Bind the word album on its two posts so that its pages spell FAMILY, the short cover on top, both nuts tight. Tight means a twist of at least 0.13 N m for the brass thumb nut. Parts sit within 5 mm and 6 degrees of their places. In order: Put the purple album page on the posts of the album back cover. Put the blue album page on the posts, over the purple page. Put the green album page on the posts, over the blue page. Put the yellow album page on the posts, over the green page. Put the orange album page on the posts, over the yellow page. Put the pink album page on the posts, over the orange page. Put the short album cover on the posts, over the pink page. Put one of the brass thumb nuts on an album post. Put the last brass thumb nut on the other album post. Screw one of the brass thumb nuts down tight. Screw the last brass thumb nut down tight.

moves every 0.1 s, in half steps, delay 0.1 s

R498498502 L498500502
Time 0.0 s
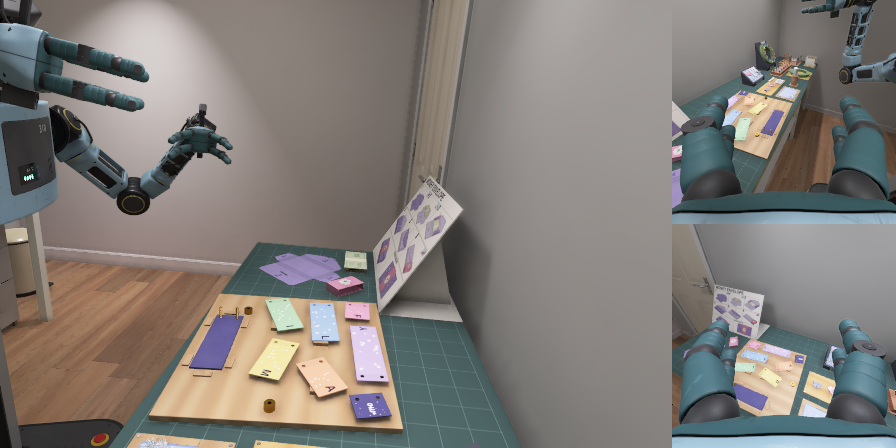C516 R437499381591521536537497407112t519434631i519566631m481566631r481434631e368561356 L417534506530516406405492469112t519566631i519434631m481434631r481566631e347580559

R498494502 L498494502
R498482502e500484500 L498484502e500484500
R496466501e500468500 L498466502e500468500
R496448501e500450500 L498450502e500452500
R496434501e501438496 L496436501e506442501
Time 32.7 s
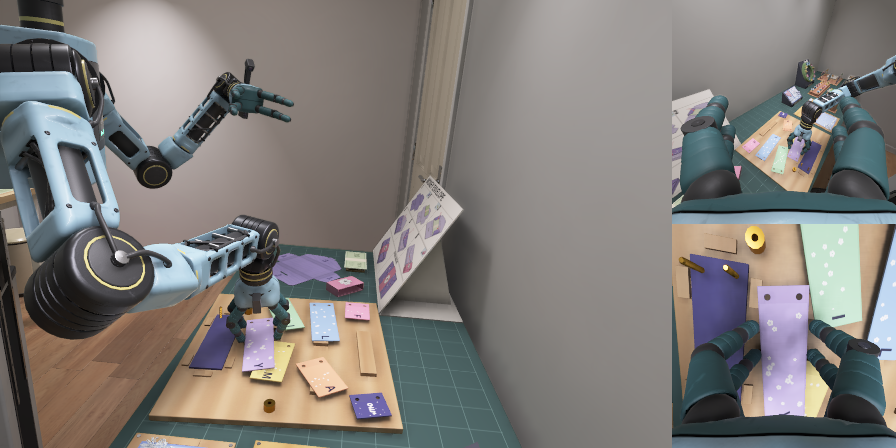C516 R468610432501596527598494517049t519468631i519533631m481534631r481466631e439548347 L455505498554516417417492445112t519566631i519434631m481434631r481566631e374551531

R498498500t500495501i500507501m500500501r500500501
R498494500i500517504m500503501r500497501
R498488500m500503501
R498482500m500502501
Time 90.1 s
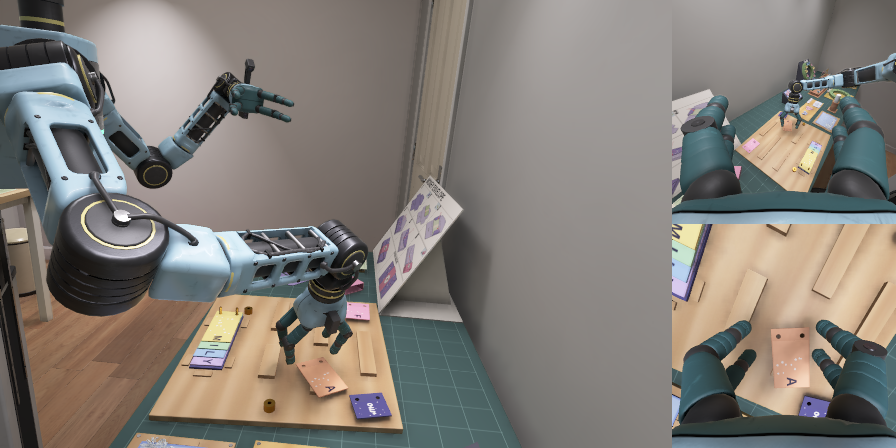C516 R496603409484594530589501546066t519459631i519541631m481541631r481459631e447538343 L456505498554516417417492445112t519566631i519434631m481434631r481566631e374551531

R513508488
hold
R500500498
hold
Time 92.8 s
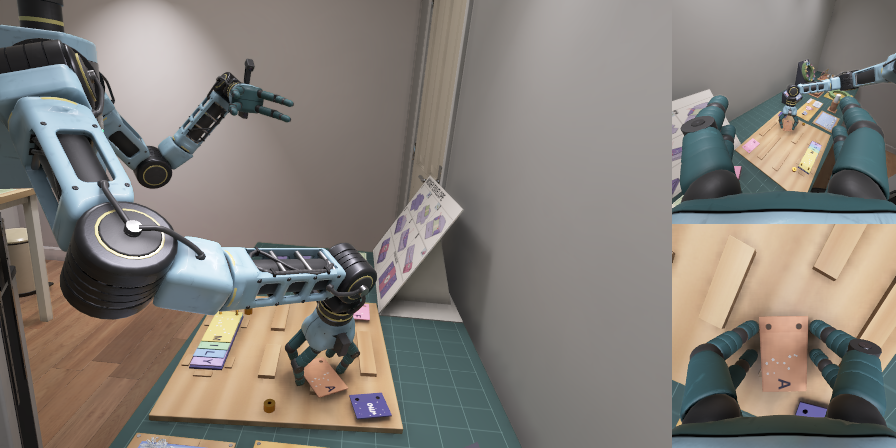C516 R499611407484594530588500548052t519466631i519534631m481538631r481461631e447541346 L455505498554516417417492445112t519566631i519434631m481434631r481566631e374551531

R498500500t500515497i500477495m500476496r500525496
R498488500t500497500i500504500m500498500r500504500
R498474500500500500500
R490454506500504500500m500502500r500503500
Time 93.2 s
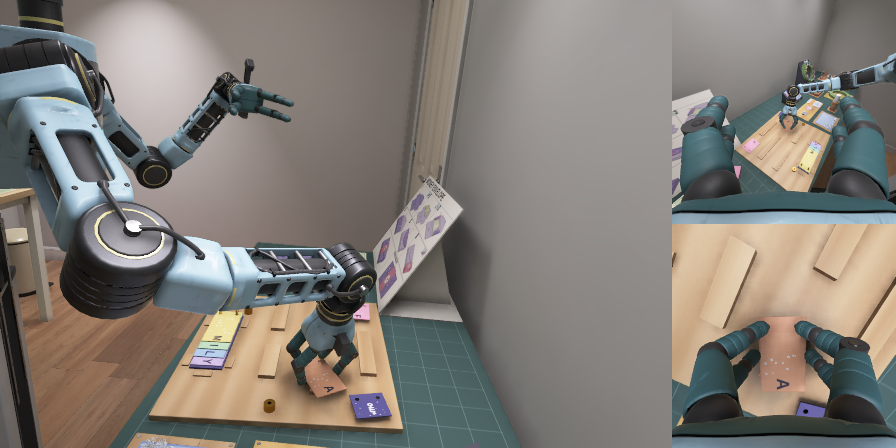C516 R499610407484594530588500548027t519476629i519519629m481532631r481465631e447541346 L455505498554516417417492445112t519566631i519434631m481434631r481566631e374551531

R477444513500512500500i500507501
R451448528500520500500m500499500r500504500
R427464545500524500500m500498500
R405480559500528500500
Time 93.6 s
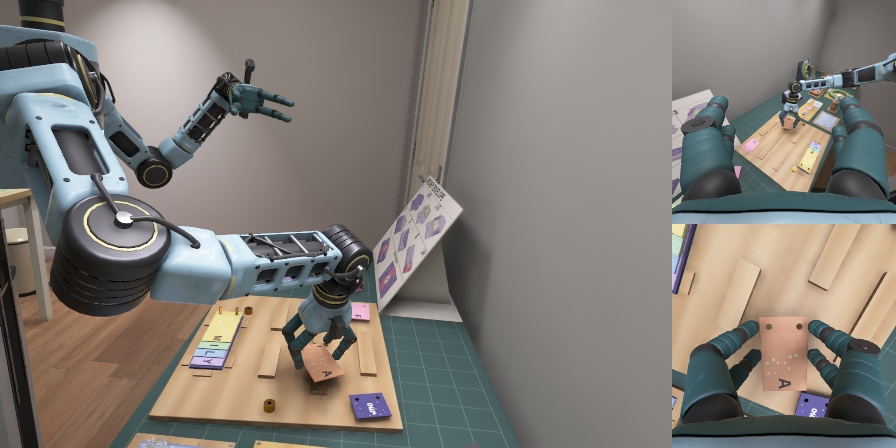C516 R496603409486594530590500543050t519467631i519533631m481535631r481466631e446538343 L456505498554516417417492445112t519566631i519434631m481434631r481566631e374551531

R393490567502528500500m500497500r500503500e478498481
R387496569502530502500m500496500
R384498571502528502500
R384500571502530502500m500496500r500504500
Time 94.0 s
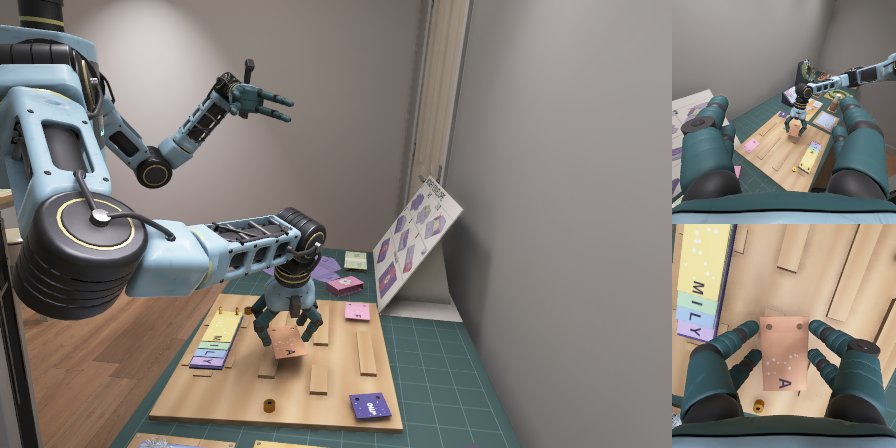C516 R480601418491594532596499528051t519467631i519533631m481536631r481466631e442537338 L456505498554516417417492445112t519566631i519434631m481434631r481566631e374551531

R388500572502530500500m500496500
R391504566502528500500m500495500
R400506562502524500500
R417508551502520500500
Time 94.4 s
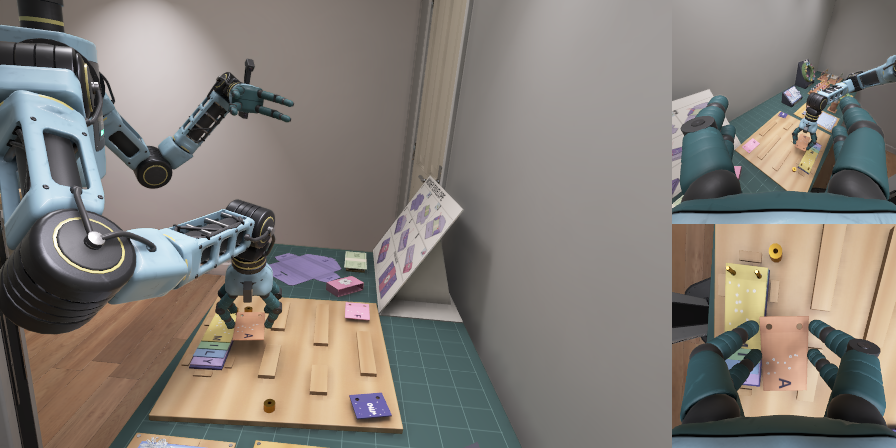C516 R462601430496594533599500512051t519466631i519533631m481535631r481466631e438542340 L456505498554516417417492445112t519566631i519434631m481434631r481566631e374551531

R434508539500516500500m500495499
R458508526
R474506515m500494499
Rr500505499
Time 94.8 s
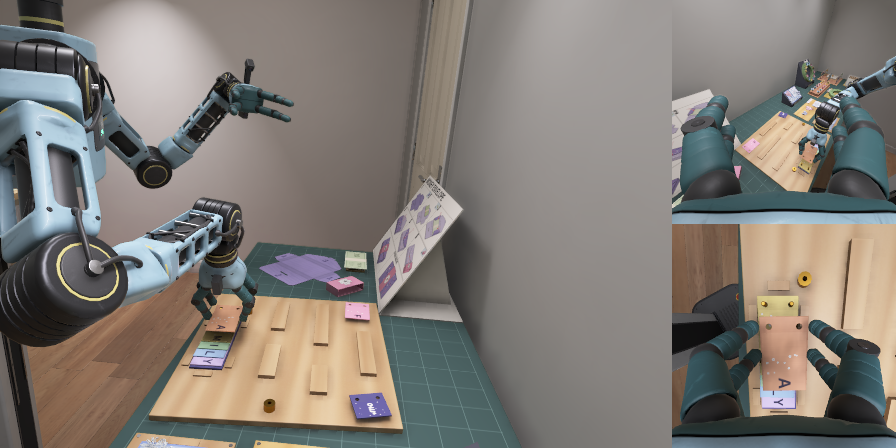C516 R451602437499594534600500503051t519466631i519533631m481535631r481466631e433549344 L455505498554516417417492445112t519566631i519434631m481434631r481566631e374551531

hold
hold
Rr500506499
Rm500494499
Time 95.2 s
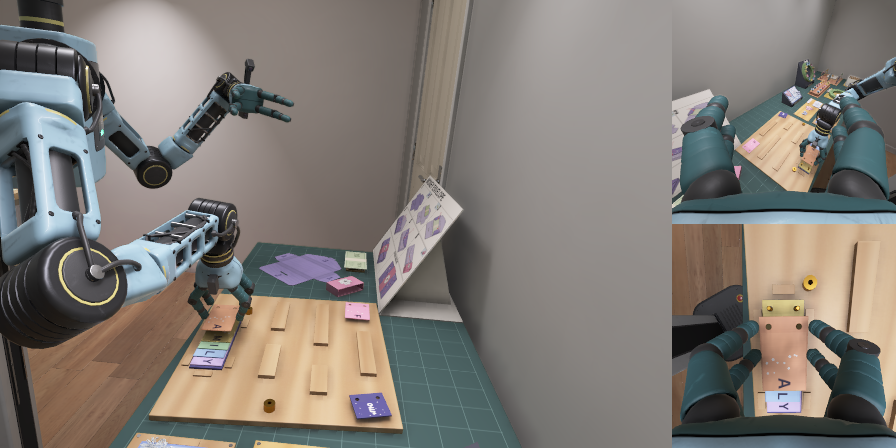C516 R449603438500594533600500502051t519466631i519533631m481534631r481466631e433550345 L456505498554516417417492445112t519566631i519434631m481434631r481566631e374551531

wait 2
R498500510
R498502520m500493499
R498504528r500507499
R497504530
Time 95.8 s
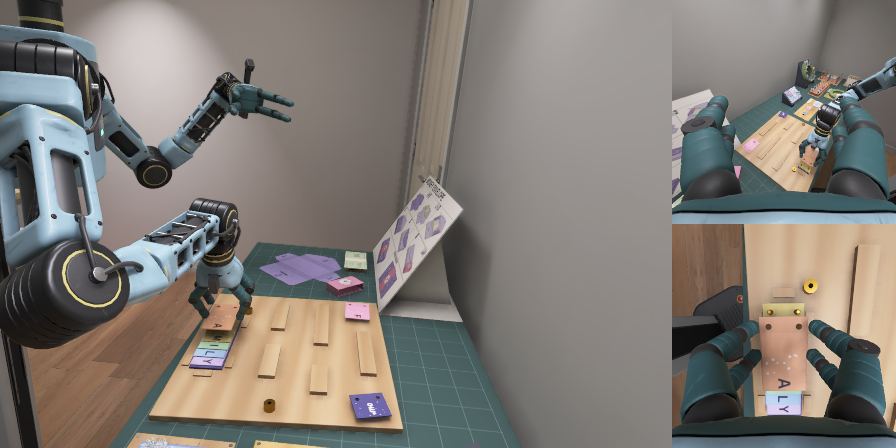C516 R449603440499594533600500502051t519466631i519533631m481534631r481466631e433551346 L455505498554516417417492445112t519566631i519434631m481434631r481566631e374551531

R497504522
R497504514
R499506504
R498510500
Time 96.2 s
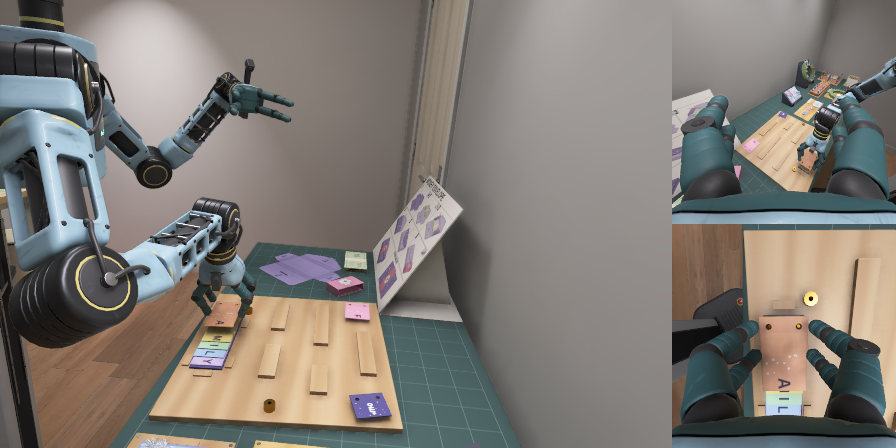C516 R449604443500594533600500502051t519466631i519533631m481534631r481466631e433554350 L455505498554516417417492445112t519566631i519434631m481434631r481566631e374551531

R498514498
R498520500r500508499
R498520500
R498520500m500492499
